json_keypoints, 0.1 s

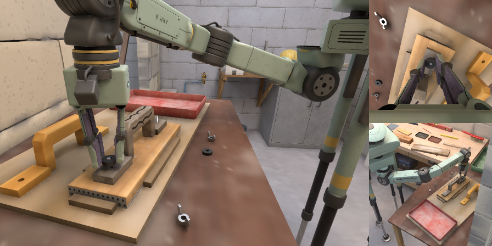R 535 577 973, 0 0 -100, 81 58 0, 23. Base. Camera 266 811 1169, 42 -82 -38, -88 -47 2
{"arm": {"points": [534.7, 576.5, 1093.3, 517.4, 564.0, 973.2, 552.4, 589.2, 973.3]}, "base": [0.0, 0.0, 0.000]}

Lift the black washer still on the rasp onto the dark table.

{"arm": {"points": [532.0, 575.5, 1116.3, 524.2, 569.7, 996.3, 540.3, 581.6, 996.3]}, "base": [-0.2, 0.1, 0.000]}
